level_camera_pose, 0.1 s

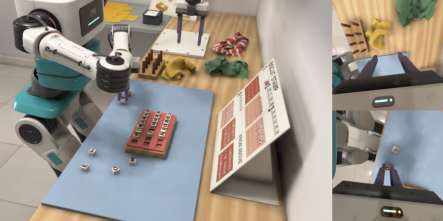R -138 620 1032, 0 100 0, 100 0 -4, 17. L 124 461 1261, 0 100 0, 98 0 -21, 77. Base. Camera 664, 3 55 84, 100 -5 0
R466655508500600500600500496017 L531615565500600500598500479077 B500500500

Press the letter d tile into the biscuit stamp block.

R466649507500600500600500491000
